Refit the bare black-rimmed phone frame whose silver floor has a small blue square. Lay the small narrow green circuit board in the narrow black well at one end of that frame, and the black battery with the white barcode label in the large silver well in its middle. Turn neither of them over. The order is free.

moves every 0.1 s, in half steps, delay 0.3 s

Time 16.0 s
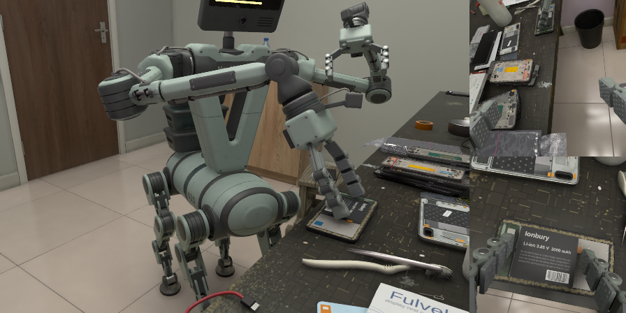C519 R548567386547583470447500415082e442535435 L577525481486563424407518533116e628546572

R500484500
R497464501500500500525
R496440503
R494426503
R490424506e500458500
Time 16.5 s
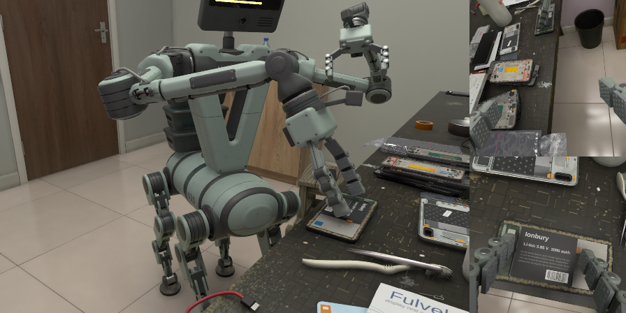C519 R548566386547583470447500415082e443534435 L577525481486563424407518533116e628546572

R490434506
R493454505
R496478503
R500492500
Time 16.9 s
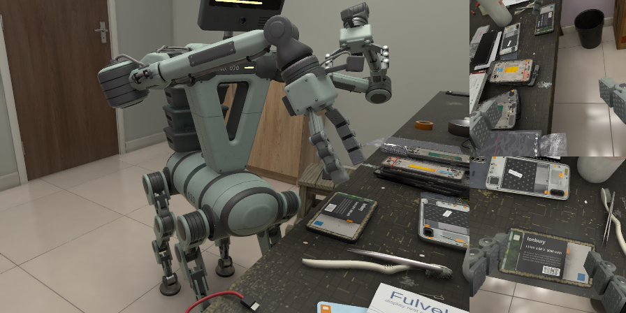C519 R547550387547583470447500415102e443527435 L577525481485563424407518533116e628546572

hold
hold
hold
hold
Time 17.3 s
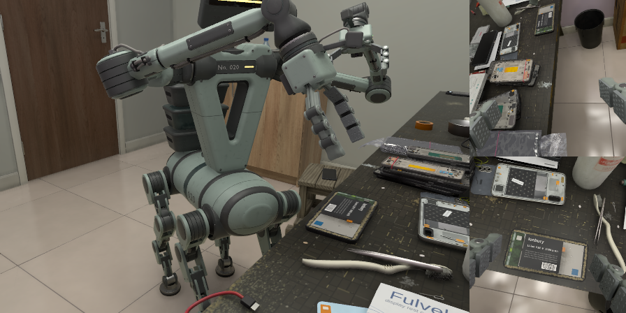C519 R546544387547583470447500415107e443524435 L577525481486563424407518533116e628545572

hold
hold
hold
hold
